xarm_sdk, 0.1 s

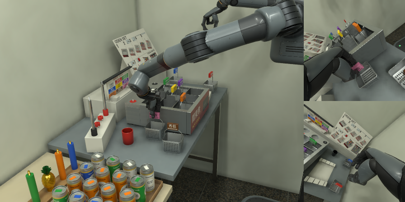R 544 -388 414, 0 -1 -100, 100 0 0, 27, tips 17 25 124, 25 68 124, 6 69 125, -13 40 66. L 599 207 123, 1 0 -100, -7 100 0, 9, tips 17 -34 123, 25 -60 125, 6 -59 124, -13 -40 65. Base. Camera -37 1277 741, 47 -78 -40, -87 -50 -5
right.set_servo_cartesian([544.2, -387.7, 414.4, -179.8, 0.5, 90.1])
right.set_gripper_position(240)
right.move_thumb(17.1, 24.8, 123.5)
right.move_index(25.5, 68.5, 124.4)
right.move_middle(5.6, 68.5, 124.7)
right.move_ring(-13.1, 40.2, 66.5)
left.set_servo_cartesian([599.1, 206.5, 123.1, 179.9, 0.3, -176.0])
left.set_gripper_position(76)
left.move_thumb(17.2, -34.3, 122.9)
left.move_index(24.7, -59.9, 124.5)
left.move_middle(5.6, -58.7, 124.5)
left.move_ring(-13.1, -40.2, 64.7)
base.move(0.0, 0.0, 0.0)

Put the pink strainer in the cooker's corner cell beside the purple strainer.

right.set_servo_cartesian([544.1, -387.8, 414.4, -179.8, 0.5, 90.1])
right.move_thumb(17.1, 24.7, 123.6)
right.move_index(25.4, 68.4, 124.4)
right.move_middle(5.6, 69.3, 124.6)
right.move_ring(-13.2, 40.1, 66.6)
left.set_servo_cartesian([599.3, 206.5, 150.2, 179.9, 0.4, -176.0])
left.set_gripper_position(0)
left.move_thumb(18.4, -48.0, 118.5)
left.move_index(23.7, -52.8, 122.3)
left.move_middle(5.6, -51.6, 121.3)
left.move_ring(-13.1, -40.2, 61.9)
base.move(0.2, 0.0, 0.0)
